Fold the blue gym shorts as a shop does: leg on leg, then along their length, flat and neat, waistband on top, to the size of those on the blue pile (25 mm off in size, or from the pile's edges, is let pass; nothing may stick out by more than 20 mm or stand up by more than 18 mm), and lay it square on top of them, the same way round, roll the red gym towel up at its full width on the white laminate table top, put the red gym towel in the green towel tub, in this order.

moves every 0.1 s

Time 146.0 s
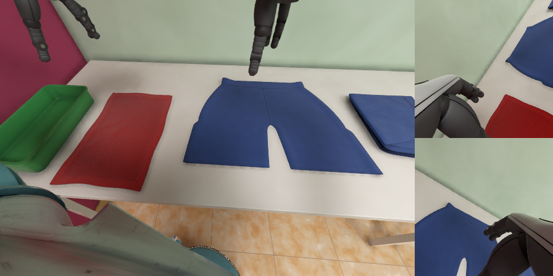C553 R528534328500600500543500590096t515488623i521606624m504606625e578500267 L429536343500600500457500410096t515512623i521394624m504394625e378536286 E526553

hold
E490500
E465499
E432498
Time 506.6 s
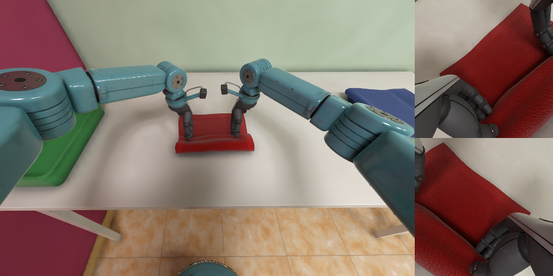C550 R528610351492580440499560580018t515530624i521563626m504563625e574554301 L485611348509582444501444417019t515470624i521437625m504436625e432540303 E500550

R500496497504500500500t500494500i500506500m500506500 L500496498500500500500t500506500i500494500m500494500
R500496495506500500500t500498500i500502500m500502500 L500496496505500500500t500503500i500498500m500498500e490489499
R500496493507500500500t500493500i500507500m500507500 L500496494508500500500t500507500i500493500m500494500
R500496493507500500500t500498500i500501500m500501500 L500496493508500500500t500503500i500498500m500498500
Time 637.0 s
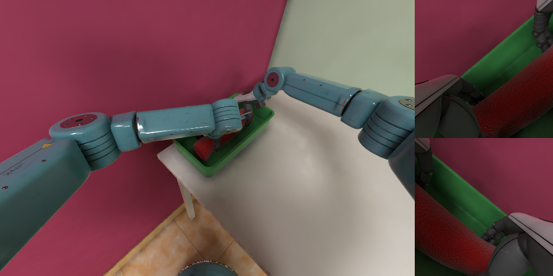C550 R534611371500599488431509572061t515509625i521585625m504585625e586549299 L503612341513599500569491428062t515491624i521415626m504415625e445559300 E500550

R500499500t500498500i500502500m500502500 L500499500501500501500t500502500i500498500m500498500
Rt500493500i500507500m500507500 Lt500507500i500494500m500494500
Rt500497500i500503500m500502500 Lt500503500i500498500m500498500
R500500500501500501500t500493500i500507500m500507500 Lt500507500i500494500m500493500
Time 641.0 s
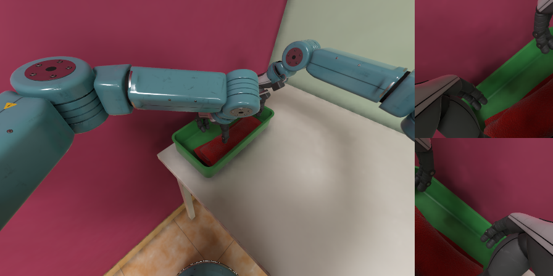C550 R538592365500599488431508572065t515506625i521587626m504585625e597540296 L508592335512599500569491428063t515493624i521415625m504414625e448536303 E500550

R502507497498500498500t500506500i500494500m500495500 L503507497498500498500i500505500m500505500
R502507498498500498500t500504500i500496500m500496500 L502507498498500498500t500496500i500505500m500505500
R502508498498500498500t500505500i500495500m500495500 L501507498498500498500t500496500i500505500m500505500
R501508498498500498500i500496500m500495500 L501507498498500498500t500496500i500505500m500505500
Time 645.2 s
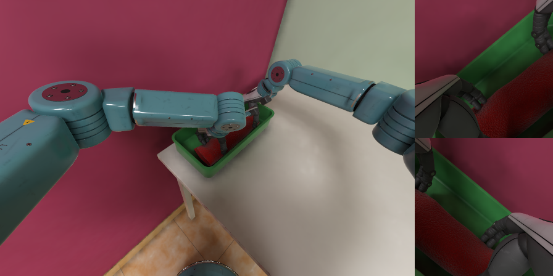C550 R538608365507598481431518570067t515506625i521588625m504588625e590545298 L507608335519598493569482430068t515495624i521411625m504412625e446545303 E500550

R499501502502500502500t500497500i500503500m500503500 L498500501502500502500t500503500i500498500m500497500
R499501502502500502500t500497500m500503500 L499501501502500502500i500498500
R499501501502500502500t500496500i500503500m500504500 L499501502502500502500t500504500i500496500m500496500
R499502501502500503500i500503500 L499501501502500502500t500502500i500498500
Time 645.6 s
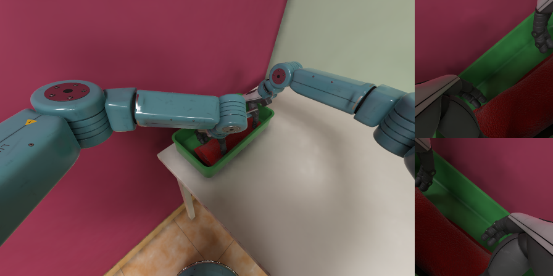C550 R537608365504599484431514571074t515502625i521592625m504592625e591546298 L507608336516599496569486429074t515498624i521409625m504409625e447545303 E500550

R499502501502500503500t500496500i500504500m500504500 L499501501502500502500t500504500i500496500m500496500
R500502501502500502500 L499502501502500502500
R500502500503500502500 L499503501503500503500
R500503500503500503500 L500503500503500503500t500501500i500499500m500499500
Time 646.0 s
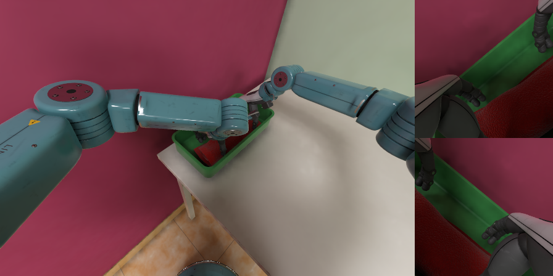C550 R537609366500599487430509571082t515498625i521595625m504595625e593548297 L506609336513599500570491429082t515501624i521405625m504405625e448545303 E500550

R500504500503500504500 L501504499504500503500m500499500
R500505500504500504500t500499500i500501500m500501500 L500505499504500504500t500501500i500499500m500499500
R500506499504500503500 L500505500503500504500
R501505499503500503500 L500505500503500503500m500499500
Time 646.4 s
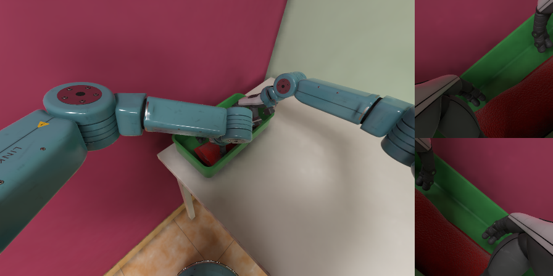C550 R537611366495600493430502572084t515497625i521596625m504596625e596550295 L506611336507600505570498429084t515503624i521404625m504404625e451546302 E500550

R500504500503500503500 L500504500504500503500e505508498
R500504500504500504500t500502500i500498500m500499500 L500503500504500503500m500501500e504510498
R500504500503500503500t500504500i500497500m500498500 L500502500503500503500t500495501i500503501m500502500
R501503501502500502500t500502500i500498500 L500502501502500503500t500498500i500503500e502509498
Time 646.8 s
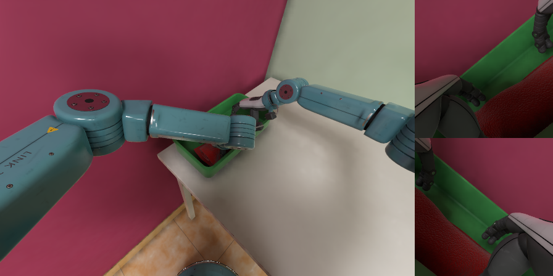C550 R537612366490599497430495572081t516498625i521594625m504595625e598552293 L506612336503599510570505429083t515502625i521404626m504405625e453548302 E500550

R500501501502500502500t499504500i500498500m500498500 L499501501502500502500t500496500i500503500e501509498
R499502501502500502500t499513501i500492501m500495500 L499501501502500502500t500487501i500508501m500504500e501507498
R499502501503500502500t499502500i500499500m500499500 L499501501502500502500t500497500i500502500e501506499
R499502501503500502500t499509500i500494500m500496500 L500501501502500502500t500494500i500504500e501508498
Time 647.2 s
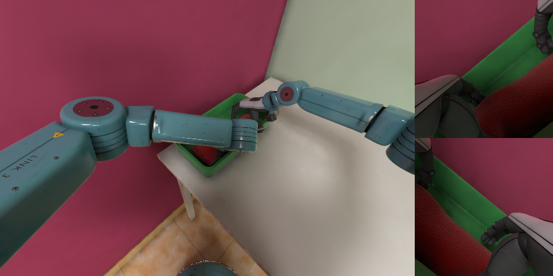C550 R536612367488599500431491571070t516505625i521589626m504592625e599553292 L505612337500599512570509429069t515493625i521411626m504408625e453552301 E500550

R500502501502500502500t499499499i500501499 L500501501502500502500t500504499i500498499m500502500e501507498
R500501501502500502500t499502500i500499500m500498500 L499500501502500502500t500499499i500502499m500505500e501505498
R499502501502500502500t500513500i500492500m500494500 L499500501502500502500t500498500i500501500m500502500e500506498
R499502501502500502500t499504500i500495500m500495500 Lt500487500i500508500m500504500e500506498
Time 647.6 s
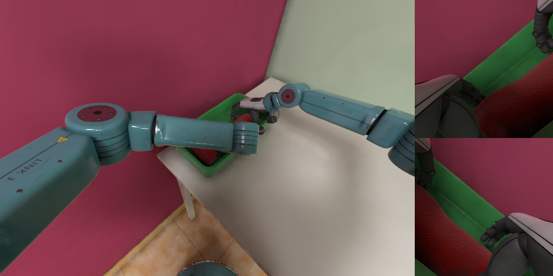C550 R536612367485599503431487571065t516508625i521587626m504588625e600554292 L505612337497599515569513429067t516494624i521412625m504412625e454555300 E500550

Rt499502500m500495500 L499501501501500501500t499496500i500504500m500504500
R499501501502500502500t500506500i500496500m500496500 L499501501502500502500t500492500i500506500e501506498
R499502501502500502500t500518498i500488499m500493499 L499501501502500502500t501480497i500514499m500509499
R499502501502500502500t501529494i499482497m500490498 L500500501502500502500t502468493i500522497m500513498
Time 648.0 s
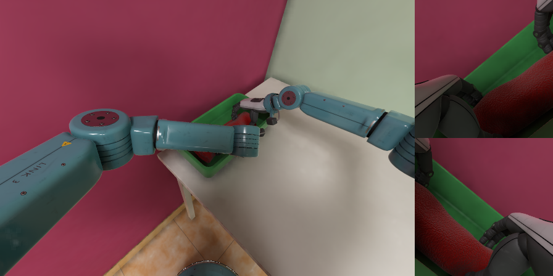C550 R536612368482598505431484571048t516517624i521579625m504581625e601555291 L505613337495598517569516429048t516482624i521421625m504417625e454557300 E500550

R499501501502500502500t501529492i499480496m500488498 Lt502471492i500520496m500514498
Rt501516496i500487498m500490499 L499500501502500502500t501483495i499514497m500511499e500506498
R500501500501500502500t499503500i500493500m500494500 Lt499497500i499505499m500504500e500506498
R500501501t499499501i500496500 L499501500501500501500t498511503i500497501m500497501
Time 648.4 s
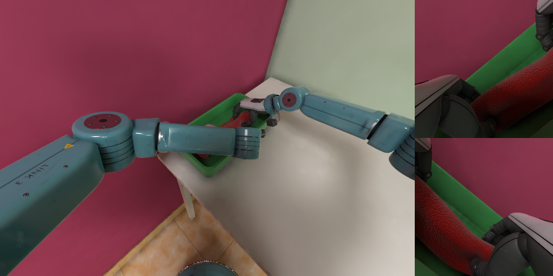C550 R535612368480598508432480571021t517533622i521568624m504571624e601556290 L504612338493598520569520430017t517463621i521433624m504430624e455558299 E500550

R500501501501500501500t498499501i500497500m500498501 L499501500501500501500t498519503i500491501m500494501
Rt498499501i500498500 Lt498519503i500491501m500494501
Rt498498501i501499500 Lt499515502i500493501
Lt500505500i500498500
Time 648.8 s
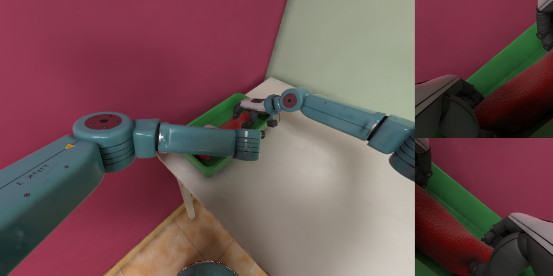C550 R535612368479597509432479570025t516529624i521568625m504570625e601556290 L504612338492597521568521430045t515483624i521423625m504424625e455558299 E500550

Rt499499500
Ri500499500 Lt500498500
Rt499499500i500500501
hold
R500501500499499499500t500499500i500501500m501500500 L500500500499500499500
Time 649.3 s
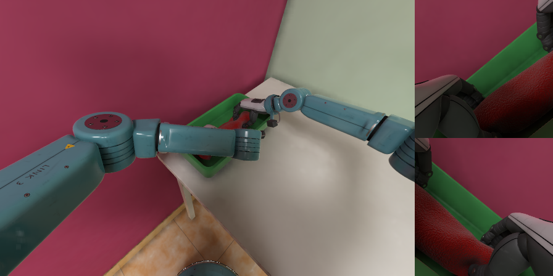C550 R535612368479597508432479570028t515526624i521569626m504570625e601556290 L504612338492597521568521430045t515483624i521423625m504423625e455558299 E500550

R499501500498499498500t500497500i500502499m500502500 L500500501498500498500
R499500501497500497500t500496500i500503499m500503500 L499499501497500497500
R499499500496500496500t500496500i500503500 L499498501496500496500
R499499500495500495500 L499498501495500495500i500501500m500501500
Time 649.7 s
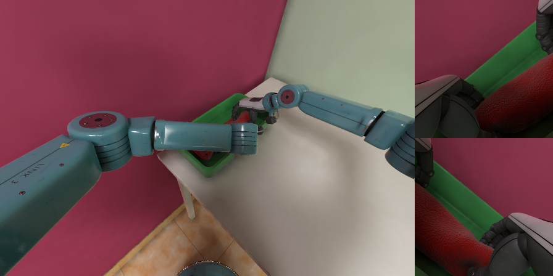C550 R535612368484599503431486571036t515522624i521572625m504572625e600555291 L504612338497599516569514429045t515483625i521423625m504423625e453558299 E500550

R499499501494500494500t500498501 L500499501494500495500
R499499501494500493500 L499499501493500494500
R499498501494500493500t500501500e488489510 L499499501494500494500
R498499501494500494500 L499499501494501494500
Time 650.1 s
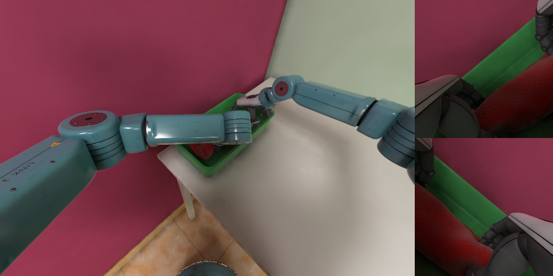C550 R535611368493600495430499571037t515521625i521573625m504573625e595551295 L504611338505600507570501428044t515483625i521424625m504424625e449558300 E500550

R499499502494500494500 L499499501494500494500
R499499501494500494500 L500499501494500494500
R499499501494500494500 L499499501494500494500
R499499501494500494500 L499499502493500494500
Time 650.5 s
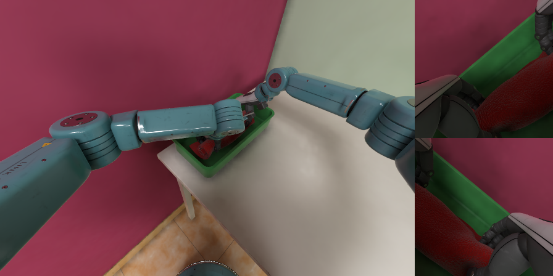C550 R535611368502599486430512571037t515521624i521573625m504573625e589549298 L504611338514599498569488429044t515483625i521424625m504424625e446558300 E500550

R498499501494500493500i500499500 L499499502493500494500
R499500501494500493500 L498499501494500494500
R499500501494500494500m500499500 L499499501494500493500
R499500502494500494500 L499500501494500493500
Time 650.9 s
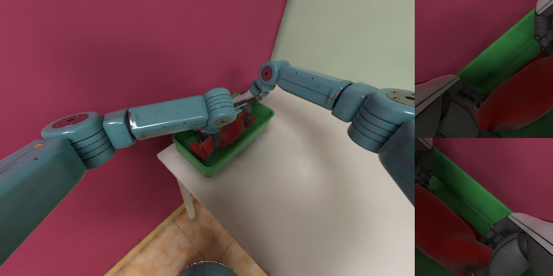C550 R535611368511597477432524569036t515521624i521572625m504572625e581547301 L504610338524596488568475431044t515483625i521424625m504424625e442559300 E500550

R499500502494500494500 L499500501494500494500
R499500501494500494500 L499500501494500495500e494498500
R499500500495500495500i500499500 L499501501495500496500
R499500500496500496500i500499501 L499500501496500496500
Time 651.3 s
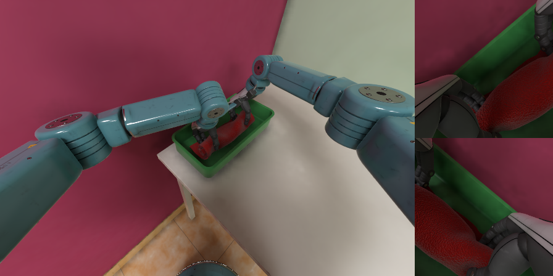C550 R535611368518593469434535567036t515521624i521572625m504572625e570546303 L504610339530593481565465433044t515483625i521424625m504424625e440559300 E500550

R499500500497500497500 L500501500497500497500
Lm500499500
hold
Rm500500501 L500500500
Rt499501500i500500499 L500500500
Lm500500501
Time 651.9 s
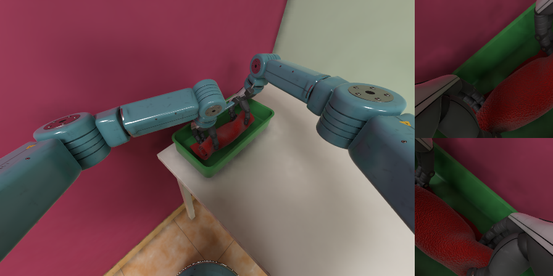C550 R534610368520592468435537566036t515521624i521572626m504572626e566546303 L504610339532592479565463433044t515483625i521424625m504424625e439559300 E500550

hold
Rm500501500
hold
Rt500499500i499503500m500503499 Lt500501500i500498500m500498500
R500500502501500501500t501498500m500503499 L499500501501500501500m500497500
R499500503502500502500t501496501i500505500m500505500 L498500502502500502500t500502500i500497500m500496500
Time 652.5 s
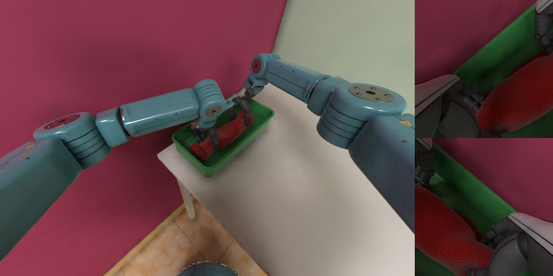C550 R534610369519593468435536567040t515520624i520575625m504575625e566546303 L503610339531593480565464433046t515484625i521423625m504422625e439559300 E500550

R498500502502500502500t501496500m500503500 L498500502502500502500m500496500
R498499502502500502500t500496500i501504500m500504500 L499499501502500502500t500502500i500498500
R498499502502500502500m500502500 L498499501503500502500m500499500
R499499502502500502500t500497500i500503500m500503500 L498499502503500502500t500502500i500498500m500499500
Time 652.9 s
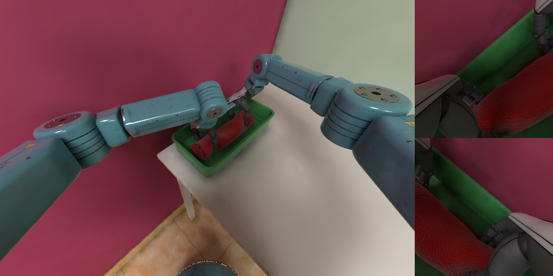C550 R533610370516594471434532568049t515515625i521579625m504579625e568546303 L503610340528595484566468432051t515486625i521421625m504419626e439558300 E500550

R498499502502500502500t500497500 L498499503502499502500
R498498502502500503500m500502500 L498499502502499502500
R498498502502500503500 L498499502502500502500
R498498502502500502500t500499500i500501500m500501500 L498498502502500502500t501501500i500499500
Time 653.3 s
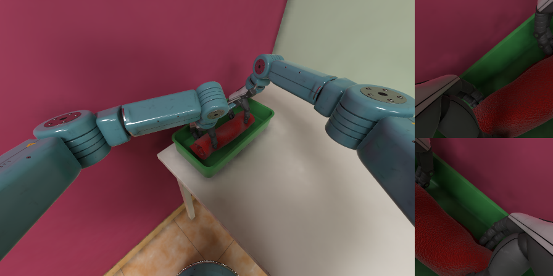C550 R532609371513596474433528569053t515513625i521581625m504581625e570546303 L502609341526596486567472431053t515487625i521419625m504419626e439558300 E500550

R498499502502500501500 L498498502502500502500
R498498502502500502500 L498498502502500502500
R498498502502500502500 L497497503502500502500
R498497503502500502500 L498497503502500502500t500501500m500499500
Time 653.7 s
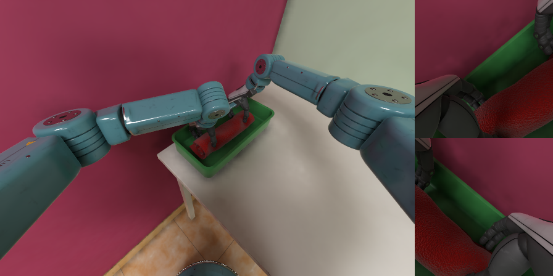C550 R532609372511597477432524569054t515512625i521581625m504581625e572546303 L501608342523597489568476431054t515488625i521419625m504419626e440557300 E500550

R497497503502500502500 L497497502502500502500
R497497502502500502500 L498498502502500502500t500499500m500501500
R498498502503500503500 L498498502503500502500t500499500m500501500
R499498502503500503500t500502500i500499500m500499500 L498498502503500503500t500497500i500502501
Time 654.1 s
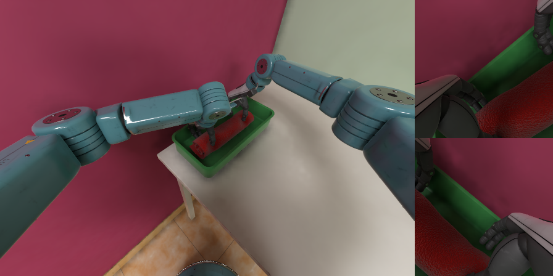C550 R530608373507598481431519570054t515512625i521581625m504581625e574546303 L500607343520598493569481430054t515488625i521419625m504419626e440556301 E500550

R498498502503500503500t500506499i500496500m500498500 L498497502503500503500t500492499i500505500m500502499
R498497502503500503500t500502500i500499500m500499500 L498497502503500503500t501487498i500509499m500504499
R498497502504500504500t501508500i500495500m500497500 L498497502503500503500t501485498i500510499m500506499
R498497502504500504500t500501500i500499500m500499500 L498497503504500504500t500491499m500506500
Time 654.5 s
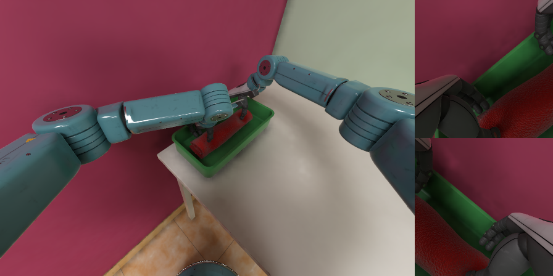C550 R529607374503599485431513571048t515516624i521579625m504580625e577547302 L499606344516599497569487429036t516476623i521427625m504423625e441555301 E500550

R498497502503500503500t500499500m500499500 L498497502504500504500t500497500
R498498502502500502500 L498498501t499501501m500504500
L499499501501500501500t499512502i500492501m500496501
R500500501501500501500 Lt499512501
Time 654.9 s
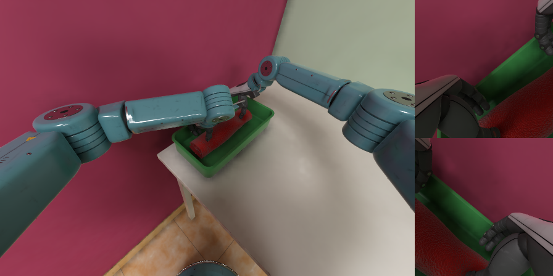C550 R529606375500599488430508571047t515516624i521578625m504579625e579547301 L498605345512599501570492429038t515478624i521426625m504425625e441555301 E500550

R500500500
Lm500498500
hold
R500500500m500499500 Lt500499500i500501500m500501500
R500499500501500501500 L500500500501500501500m500501500
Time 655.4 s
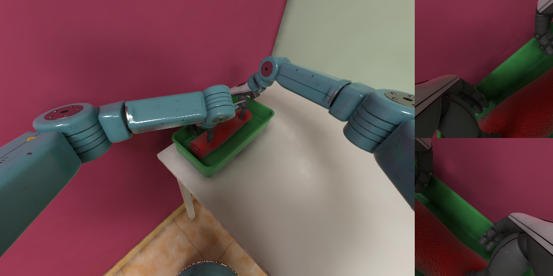C550 R528606375499599489430507571047t515516624i521578625m504578625e579547301 L498605345512599501570492429046t515484624i521423626m504423625e441555301 E500550

R499498501503500503500 L499499501503500503500
R499498501504500504500t500501500i500499500m500499500 L499498501504500504500
R498499501504500504500 L499498502504500504500
R498499501504500504500t500503500i500498500 L498498502504500504500
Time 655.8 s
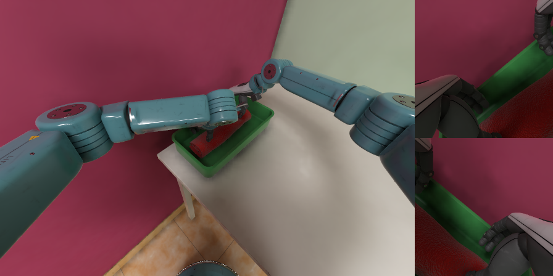C550 R528605375494600494430500571046t515516624i521577625m504577625e583548300 L497605346506600506570500428045t515483624i521423626m504423625e442554301 E500550

R498498501504500504500t500507499i500496499m500498499 L498498502504500504500m500501500
R499498501504500504500t500502500i500499500m500499500 L499499501504500504500t500499500
R500499502504500504500 L499499501504500504500i500501500
R499499501504500504500i500501501m500499501 L499499501504500504500t500497500i500503500m500501500
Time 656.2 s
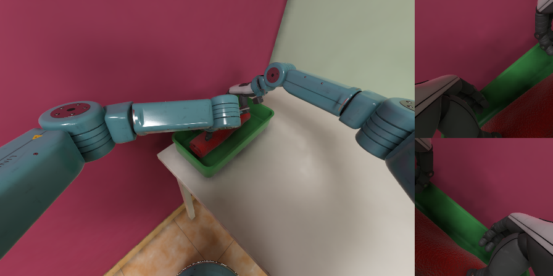C550 R527604376488599500430491571042t515519624i521576625m504576625e586550299 L496604346500599512570508429044t515483624i521424626m504424625e444554301 E500550

R498499501504500505500m500500501 L499499501505500504500t501493499i500505499m500503499
R499499501505500505500t500502500i500498500m500499500 L499499501505500505500t500498500i500502500m500501500
R499499501505500505500t500501500 L499499501505500505500t500501500
R499499501505500505500t500503499i500497499m500498499 L499499501505500505500t500502500m500501500
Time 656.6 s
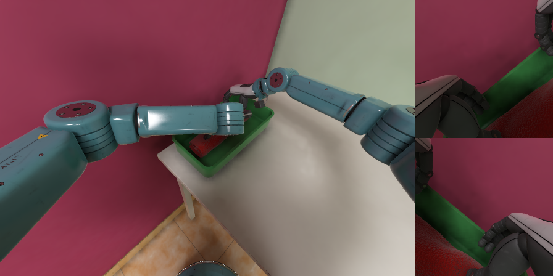C550 R526604377481598507431481570040t515520624i521574625m504575625e589552297 L495604347493598519569518430039t515480624i521426626m504425625e446553301 E500550

R499499501505500505500t500501500i500499500m500499500 L499499501505500505500t500501500m500501500
R499500501505500505500t500502500i500498500 L499499501505500505500t500498500i500502500
R499500501505500505500t500505500i500496500m500499500 L499499501505500505500t500494499i500505499m500502499
R499499501504500503500t500501500i500499500 L499500501504500504500t500499500i500502500m500501500
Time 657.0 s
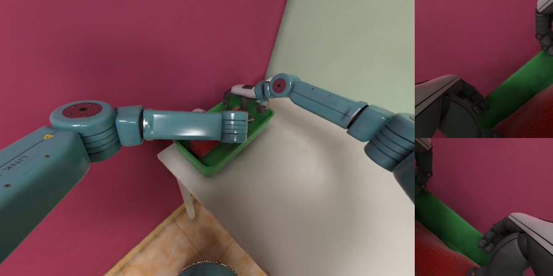C550 R525603377474596514433472569034t515523624i521571625m504574625e592555295 L495603348486595526567529431034t515477624i521430625m504427625e448553301 E500550

Rt500498500i500501500 L500500500i500499500
R500500500m500499500
Li500498500
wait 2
Ri500501500 Lt500501500m500499500
R500499500 L500499501
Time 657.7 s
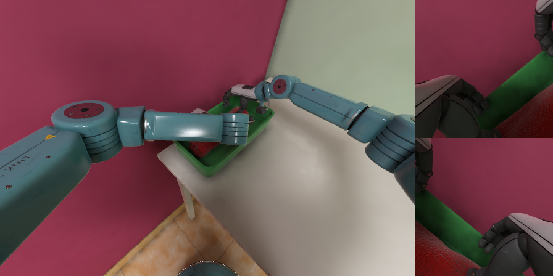C550 R526603378474595515433471568037t515520624i521573625m504573625e593556295 L495603348486595527567530432037t515479624i521427625m504427625e449553301 E500550

R500498500 L500498501499500499500
R500496501t500499500m500501500 L500497500i500499500
R499495501499500500500 L499495500
R499494500 L499494501t500501500
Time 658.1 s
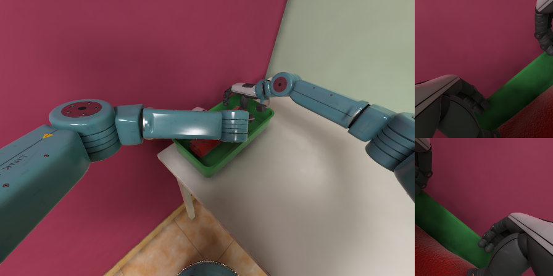C550 R525601378474595514433471569039t515520624i521574625m504574625e592555295 L495602348487595526567528431038t515479624i521426625m504426625e448553301 E500550

R500493500 L500493501499500500500
R500492500t500498500i500502500m500502500 L500492500499500499500t500502501i500498500m500498500
R500491500499500499500 L500491500499500499500
R500491500498500499500t500497500i500503500m500503500 L499491500498500499500t500503500i500497500m500497500e498492502
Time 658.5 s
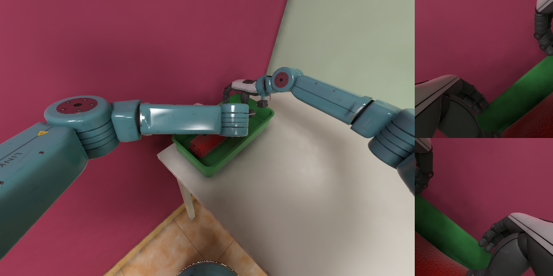C550 R525598378475596513433473569042t515518624i521575625m504576625e593553295 L495598348488596525567527431042t515482625i521424625m504425625e447551302 E500550

R501489499497500498500t500495500i500505500m500505500 L501489499497500498500t500505500i500495500m500495500e497488502
R503487497496500497500t500497500i500502500m500502500 L503487497497500496500t500502500i500499500m500498500e497486503
R504485495496500496500t500493500i500507500m500506500 L504485496496500496500t500506500i500494500m500494500e498484503
R506485495496500495500t501498500i500502500m500502500 L505484495496500496500t500502500i500498500m500498500e500482503
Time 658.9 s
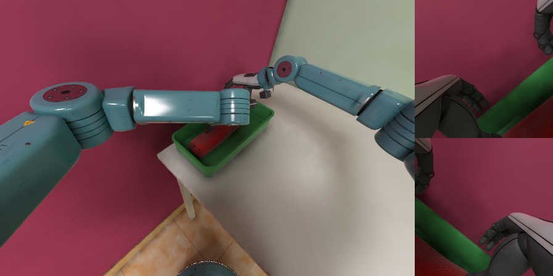C550 R527592376479597508432480570053t515513624i521581625m504581625e593549296 L496592346492598520568520430052t515486625i521420625m504419625e446545303 E500550

R507484494496500495500t501493500i500507500m500507500 L507484494495500496500t500507500i500493500m500493500e500480502
R507485493495500496500t500498500i500502500m500502500 L507485493495500496500t501502500i500498500m500499500e500479501
R507486493495500496500t500493500i500507500m500507500 L507486493496500496500t501507500i500494500m500494500e499480500
R507486493496500496500t500498500i500502500m500502500 L507487493496500496500t500502500i500498500m500498500e500480500
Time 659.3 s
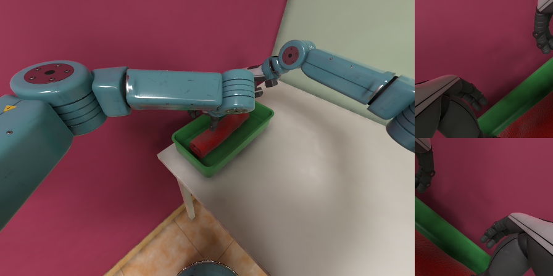C550 R530586373486599502431489571064t515508624i521587626m504587625e594543297 L499586343499599514569511429063t515492625i521414626m504414625e447537304 E500550

R507487492496500496500t500493500i500506500m500506500 L507487492495500496500t500507500i500493500m500493500e501480500
R508487492496500496500t500498500i500502500m500502500 L508487492495500496500t500503500i500498500m500498500e500480499
R508488492496500496500t500493500i500507500m500507500 L508488492496500496500t500508500i500493500m500493500e502484499
R507490492496500497500t500498500i500502500m500502500 L507490492497500497500t500503500i500497500m500497500e502488499
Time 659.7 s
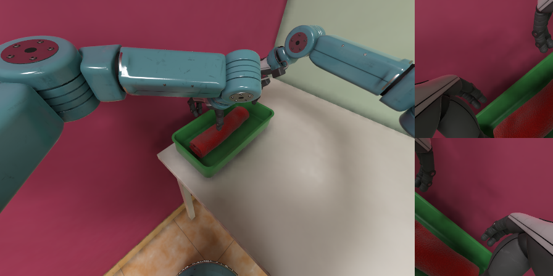C550 R534581369491600496430497572075t515502624i521592626m504592625e596538296 L503581340504600508570503428075t515498625i521408626m504409625e447529303 E500550

R505493494497500498500t500493500i500507500m500507500 L505493494498500498500t500508500i500492500m500492500e501491499
R504495496498500498500t500493500i500507500m500507500 L504495496498500498500t500507500i500493500m500493500e501492499
L502497498e500494499
hold
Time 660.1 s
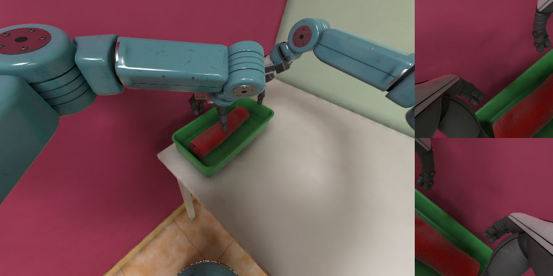C550 R535579368493600494430500572089t515495624i521600626m504599625e597537296 L504579338507600506570500428090t515506625i521400626m504401625e448526303 E500550

hold
hold
R502499497t500499500 L502499498t500501500i500499500m500499500
R504497493t500498500i500501500m500502500 L504497494t500502500i500498500m500498500e504493499
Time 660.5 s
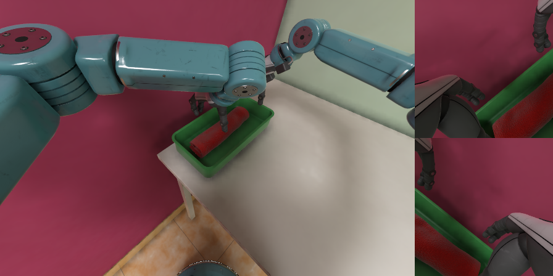C550 R536579367493600494430500572091t515494624i521600626m504599625e597536296 L505579337507600506570499428092t515507625i521399626m504401625e448526303 E500550

R508495488500501500500e515494492 L506495490i500499500e506486498
R510493484500502500500t500498500i500502500m500503500 L508494488t500502500i500499500m500497500e507482496
R513492480500502500500 L509492486
R514491477500502500500t500498500i500502500m500502500 L510491483t500502500i500498500m500497500
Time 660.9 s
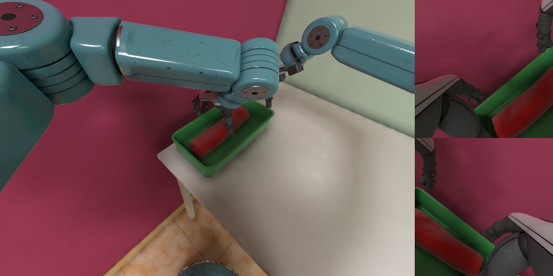C550 R540576360493600494432500574096t515491624i521602625m504602625e605534291 L508576332506600506570500428096t515509624i521398625m504397625e451520302 E500550

R515492477500502500500 L511491482
R515491477500502500500t500498499i500502499m500502500 L512491483t500502500i500498500m500498500
R514491477499502500500 L512491483i500497499
R514491477499502500500t500498500i500504499m500503500 L511491482t500502500i500497499m500498500
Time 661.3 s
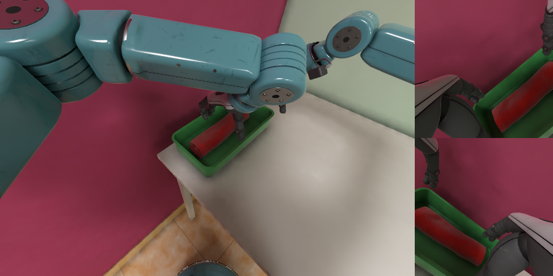C550 R546572350493600495435500576096t515489623i521601626m504604625e614532284 L513572325506600506570500428096t515511623i521396625m504395626e455518301 E500550

R513492479499502500500m500502500 L509492484
R512493482 L509493487
R509495487500501500500i500503499 L507495490500499500500
R506496491 L504497493t500501500
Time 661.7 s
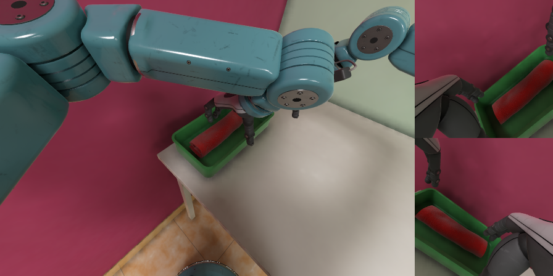C550 R551570343493600495436500577096t515488623i521605625m504606625e620532277 L516570319506600506570500429096t515512623i521395624m504394626e459517299 E500550

L502498497
R500499499 L501499499
hold
R500500500
E499500
